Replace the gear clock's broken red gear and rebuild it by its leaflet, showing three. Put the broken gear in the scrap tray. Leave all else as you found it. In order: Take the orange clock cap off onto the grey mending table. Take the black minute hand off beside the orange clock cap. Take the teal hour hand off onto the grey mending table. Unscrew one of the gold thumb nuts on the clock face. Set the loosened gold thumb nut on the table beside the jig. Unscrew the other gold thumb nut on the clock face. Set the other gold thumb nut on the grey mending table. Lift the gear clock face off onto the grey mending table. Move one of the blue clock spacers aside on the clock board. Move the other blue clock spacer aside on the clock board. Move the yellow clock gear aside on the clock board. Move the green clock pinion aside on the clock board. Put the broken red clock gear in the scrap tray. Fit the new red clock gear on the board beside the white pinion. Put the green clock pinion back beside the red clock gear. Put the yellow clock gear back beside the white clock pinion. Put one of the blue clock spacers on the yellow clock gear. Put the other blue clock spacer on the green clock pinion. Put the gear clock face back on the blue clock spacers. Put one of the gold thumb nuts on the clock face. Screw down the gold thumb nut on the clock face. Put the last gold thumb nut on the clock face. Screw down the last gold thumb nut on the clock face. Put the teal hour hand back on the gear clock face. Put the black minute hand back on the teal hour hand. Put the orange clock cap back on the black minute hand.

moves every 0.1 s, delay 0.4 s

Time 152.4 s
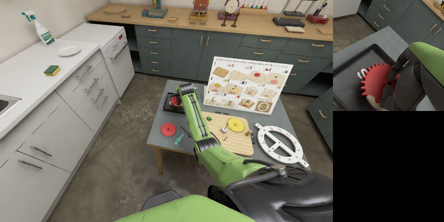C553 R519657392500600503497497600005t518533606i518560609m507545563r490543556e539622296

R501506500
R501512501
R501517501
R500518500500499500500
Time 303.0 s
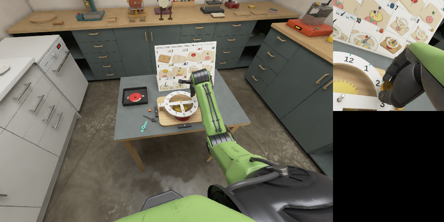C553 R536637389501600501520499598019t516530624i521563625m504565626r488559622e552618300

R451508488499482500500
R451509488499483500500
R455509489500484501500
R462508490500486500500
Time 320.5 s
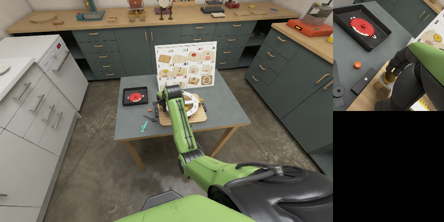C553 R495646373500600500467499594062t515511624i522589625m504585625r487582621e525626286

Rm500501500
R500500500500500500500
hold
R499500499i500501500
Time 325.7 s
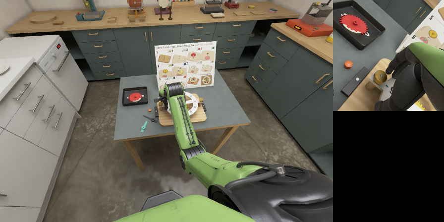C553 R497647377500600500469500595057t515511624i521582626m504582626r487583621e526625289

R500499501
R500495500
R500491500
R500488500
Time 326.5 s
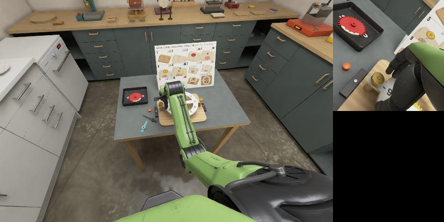C553 R497644377500600500470500595057t515511624i520582626m504583626r488583621e526625290

B500500504
B500500518
R499499500 B500500537
R498499500 B500500554
B500500563
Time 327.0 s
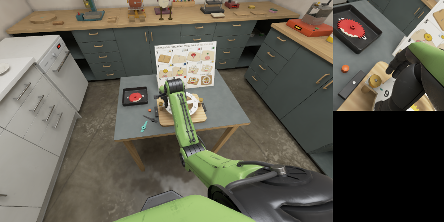C553 R497642377500600500470500595057t515511624i520582626m504583626r488583621e526624291

R498500500500499500500 B500500563
B500500555
R501500500500500500500 B500500540
B500500520
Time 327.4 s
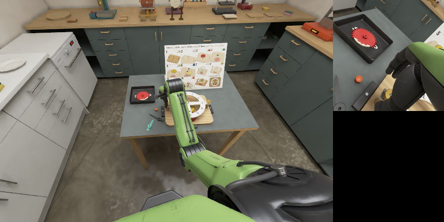C553 R497641377500600500470500595057t515511624i520582626m504583626r488583621e526624291

hold
R502500499
R501500499
hold
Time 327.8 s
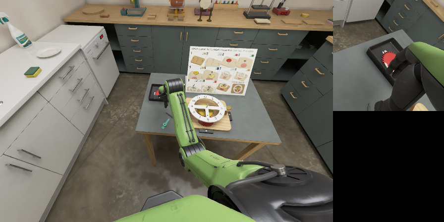C553 R497641377500600500469500595057t515511624i520582626m504583626r488583621e526624292

hold
R500500500i500501500
Rt499496501i499506501m500491496r500497499
Rt499488501i497514501m501473483r500481492
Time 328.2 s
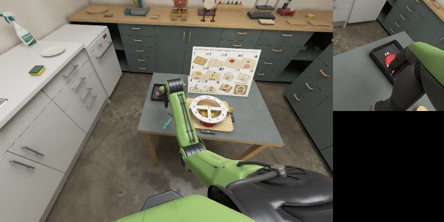C553 R497641377500600500470500595057t515511624i520582626m504583626r488583621e526624291

Rt500481500i496519499m502465465r501461471
Rt501482498i496516497m502474459r502462454
Rm501487470r502478455
Rt500494499
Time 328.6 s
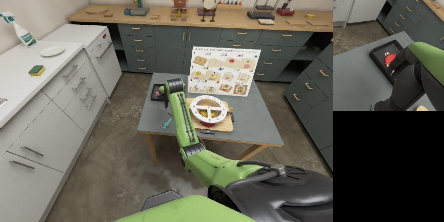C553 R497641377500600500470500595059t515508625i520586626m504577623r488581621e526624291

Rm500498493r501500491
Rm500500495r500501497
R500501498t500507501i500493501
R501504495t500512501i500488501r500500499
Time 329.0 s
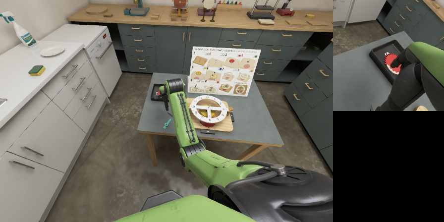C553 R497641377500600500470500595071t515489623i516604624m506544580r490540572e526624291

R502507490t500514500i500489500
R503510487t500512496
R504512485t500512490i500492489
R504513484t500513484i500488482
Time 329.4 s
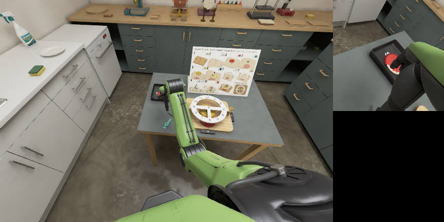C553 R497642376500600500470500595065t515492624i515598626m506544574r490541566e526624291

R504513483t501511486i501489484
R503513484t500508493i500493493
R503513484t500502499i500499501r500500499
R504512484500499500500t500501499i500498499r499500500
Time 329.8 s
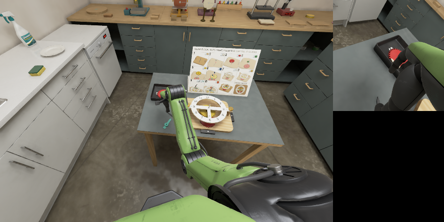C553 R499646371500600500470500595040t516509618i515584620m506544574r490540566e527627286

R504512484t500501499i501497498r499500500
R504512484t500505498i501494497m500500498r500500499
R503513484t500501499i500499499m501500500r501500500
R503513484t500501499i500501500m500500501
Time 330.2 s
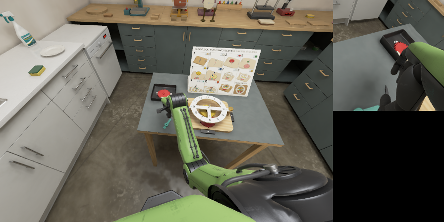C553 R500651364500600500469500595027t516518608i516576610m506544574r490540566e529631279

R503512485t500499500r500500501
R503510487
R502507491
R501504495
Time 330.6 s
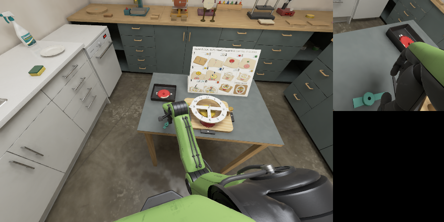C553 R502657358500600500469500595023t516521606i517572607m506544573r490540565e531634271

hold
hold
R500500500
hold
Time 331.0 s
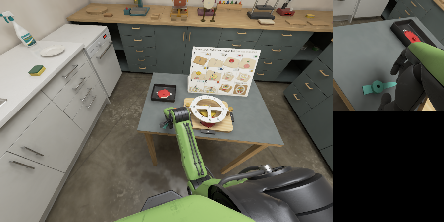C553 R503660353500600500469500595024t516520606i517574607m506544575r490540566e532635265

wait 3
R498505500500499500500
R496511500
R495516500500498500500
R495516500t501504500i500496500
R497514500t501505500i500495500
R499510500
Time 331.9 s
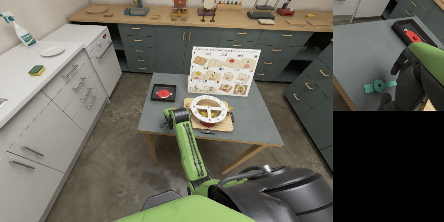C553 R502662353500600500468500595024t516520606i517574607m506544575r490540566e532635264

R500505500t500503500i500495500
Ri500495500
Rt500501500
Rt501502500i501495500
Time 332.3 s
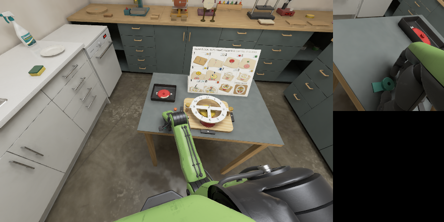C553 R501668353500600500467500594018t517524606i517570607m506544575r490540566e532635263

Rt501503500i501495500
Rt500504500
Rt500500499i500499500
Rt500503499i500497498m500500498r500500498
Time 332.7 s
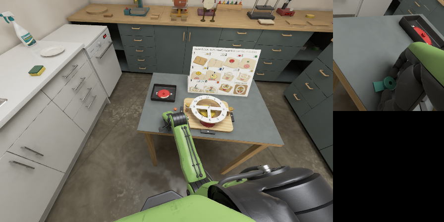C553 R501669353500600500467500594014t517526606i517566608m506544574r490540566e532636263

Rt500506497i501494496m500500497r500500497
Rt500507497i501493496
Rt501507497i502491496m500500497r500500497
Ri501491497m500500497r500500497
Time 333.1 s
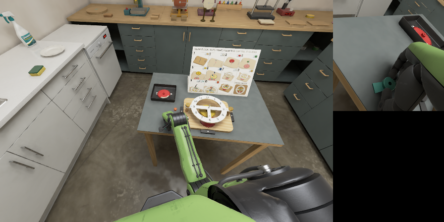C553 R501668353500600500467500594011t517527606i518563608m506544574r490540566e532636263

Rm500500497
Rm501500497r500500497
hold
R500497500t500507497m500500497r500501497
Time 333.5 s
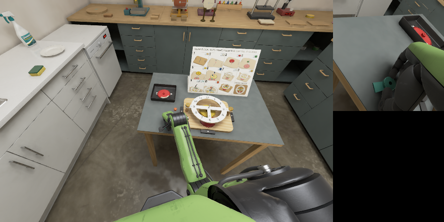C553 R501668353500600500467500594010t518529606i518563608m506544571r490540562e532636263

R500493500
R502487501m500500497r500501498
R505483502500502500500
R515480505500506500500
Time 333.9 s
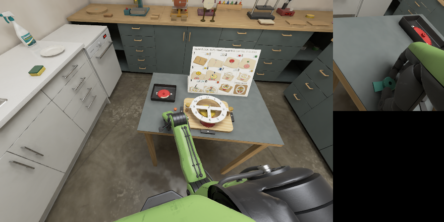C553 R501668353500600500467500594009t518529607i518563608m507544567r490540559e532636263

R526479508500510500500i502491496m500501498r500501499
R535478511500514500500
R540478512499517500500
R542478512499518500500
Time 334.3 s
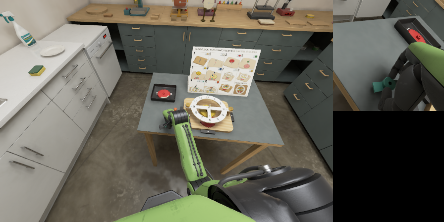C553 R502663354500600500469500595009t518529607i518563608m507544564r490541557e532635264

R541480512500518500500
R540482512500518500500
R539483512500518499500
R539485512500517499500
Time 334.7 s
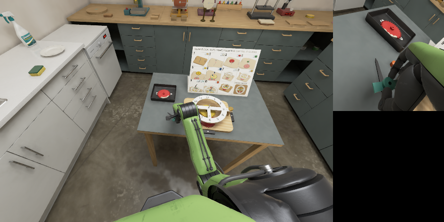C553 R517654358500600500489500599010t518529607i518563608m507545562r490542556e541634269

R538487511501517499500
R538487511501518500500
R538489510500518500500
R538492511500518499500
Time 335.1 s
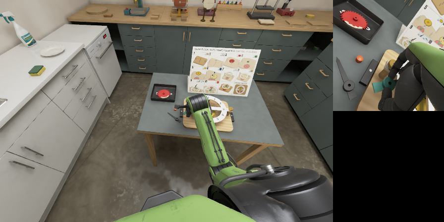C553 R533647363500600500515500599010t518529607i518563608m507545562r490542556e553631276

R537495511500517499500
R534498509500515499500
R529499508500513500500
R523501506500510500500
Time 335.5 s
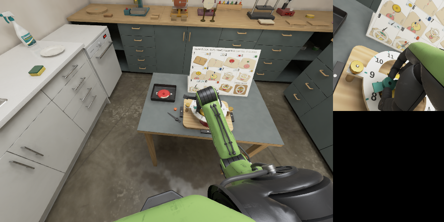C553 R548642367500600501539499592010t518529607i518563608m507545562r490542556e564626282

R517502504500507500500
R509502502
R503500501501501500500
hold
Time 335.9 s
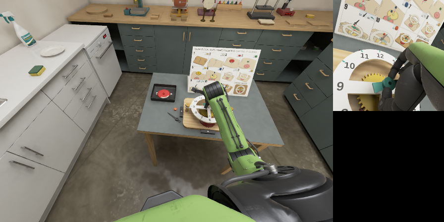C553 R561641371500600500557500582010t518529607i518563608m507545562r490542556e570622286

hold
R500498499499500500500
R500497499499501500500
R499499500500500500500
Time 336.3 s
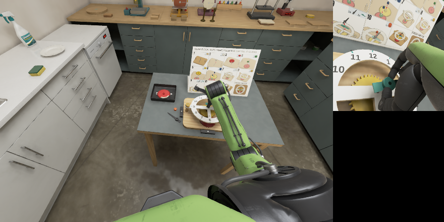C553 R564642372500600501561499579010t518529607i518563608m507545562r490542556e572621287

R498502500500498500500
hold
hold
hold
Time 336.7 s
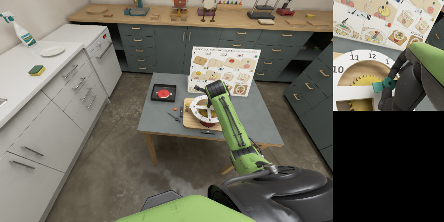C553 R564641372500600500562500579010t518529607i518563608m507545562r490542556e572620287

R499502500
R499505501500499500500
R500506501
R500506500500499500500
hold
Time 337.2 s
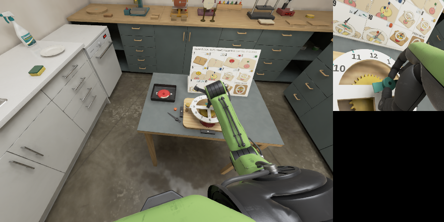C553 R564642372501600500560499580010t518529607i518563608m507545562r490542556e572621287

hold
hold
hold
R499506499501501501500
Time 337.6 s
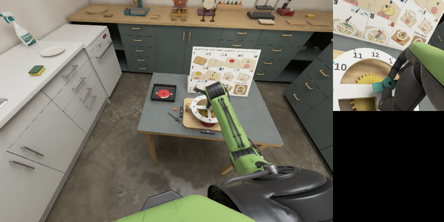C553 R564644372501600500559499580010t518529607i518563608m507545562r490542556e572621286

R500511499502502502500
R500514499502502503500
R499512499502502502500
R499510499
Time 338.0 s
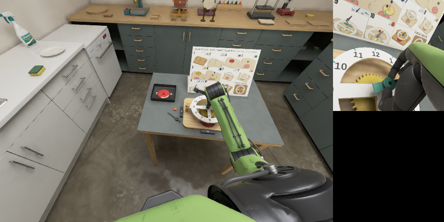C553 R564644372501600500559499581010t518530606i518563608m507545562r490542556e572621286

R499508500500499500500
R499505500
hold
hold
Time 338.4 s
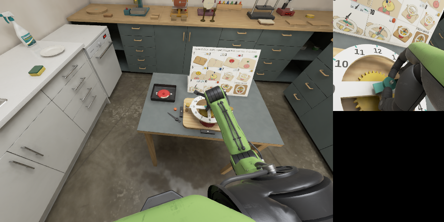C553 R563649372498600503561499579010t517530606i518564609m507545562r490542556e572622283

Rt501504498i501492496r500501500
Rt500501500i500497499r500501500
Rt500499500i500501500r500499500
Rt500497500i500502500r500499500
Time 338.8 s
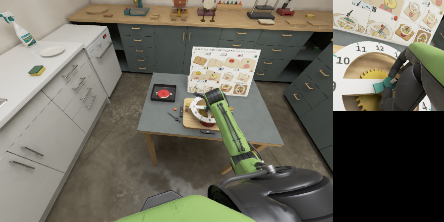C553 R563651372497600503561499579010t517530606i518564609m507545562r490542556e572623283

Rt500496500i500503500
Rt500495500i500504500
Rt499493500i499509499m500499505r500499504
Ri499507499m500499506r500498506
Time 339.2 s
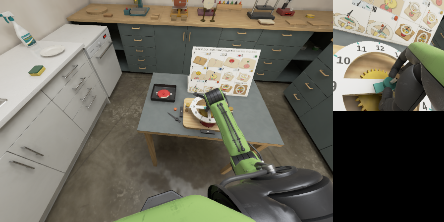C553 R563651372497600503561499579011t517529606i518565609m507545562r490542556e572623283

R500500500i499504499m500501507r500499508
Rm500500506
R500499500t501504500i500496500m500500506r500500504
R500494500500501500500t501505500i500495500
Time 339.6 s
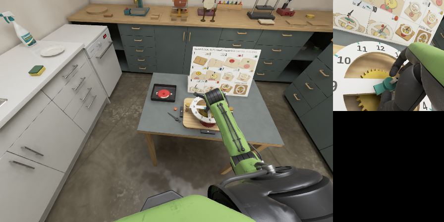C553 R563651372497600503561499579021t517522606i517572608m507544565r490541558e572623282

R500487500500502500500
R500481500500503500500i500495500
R501477500500504500500t500501500i501495500
R506479504499505500500t500501500i501495500
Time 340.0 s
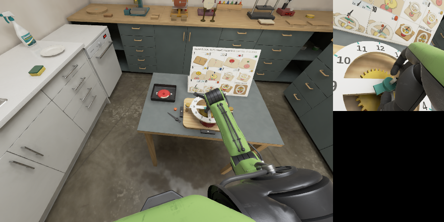C553 R563651372497600503561499579021t517522606i517572608m507544573r490540565e572623282

R513486509499506499500t500502500i500495500
R520498513498506499500t500503500i500495500
R523508514497504498500t500504500i500495500
R518518511t501504500i501495500
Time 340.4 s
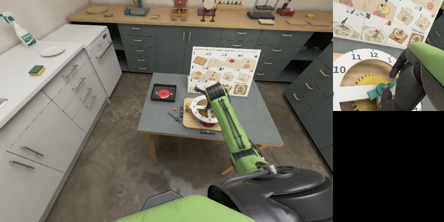C553 R564643372497600504565499576015t517526606i517566608m507544574r490540566e573621285

R511523507499499499500t501504500i501495500
R505522502500497500500t500504500i500495500
R502516500t500504500i501495500
R500509499t500504500i501495500
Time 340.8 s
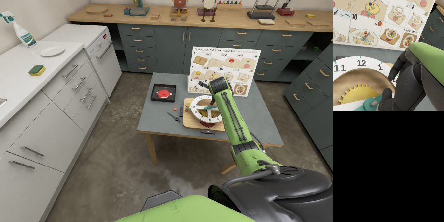C553 R572643377499600500570500572008t517529606i518560608m507544574r490540566e573618290

R500503500500499500500t500504500
Rt500503500
Rt500503500
Rt500504500
